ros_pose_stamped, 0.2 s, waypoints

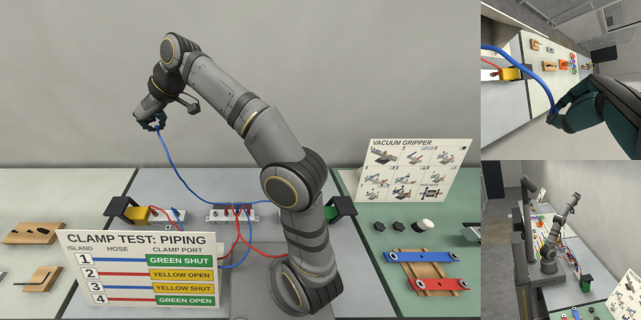R 389 394 420, 37 18 -91, -47 88 -1, 2, tips 14 29 104, 14 49 105, 6 38 53. Base. Camera 18 159 700, 66 0 -75, -1 -100 0
pose: {position: {x: 0.3889, y: 0.3938, z: 0.4204}, orientation: {x: -0.237, y: 0.949, z: 0.044, w: 0.206}}
gripper: {position: 0.0019}
thumb: {thumb_x: 0.0141, thumb_y: 0.0291, thumb_z: 0.1043}
index: {index_x: 0.0137, index_y: 0.0492, index_z: 0.1054}
middle: {middle_x: 0.0058, middle_y: 0.0378, middle_z: 0.0526}
base: {forward: 0.0000, left: 0.0000, turn_left: 0.000}

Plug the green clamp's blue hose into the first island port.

pose: {position: {x: 0.3562, y: 0.3706, z: 0.4470}, orientation: {x: -0.192, y: 0.974, z: 0.007, w: 0.117}}
gripper: {position: 0.0000}
thumb: {thumb_x: 0.0172, thumb_y: 0.0544, thumb_z: 0.0931}
index: {index_x: 0.0182, index_y: 0.0233, index_z: 0.0922}
middle: {middle_x: 0.0058, middle_y: 0.0379, middle_z: 0.0525}
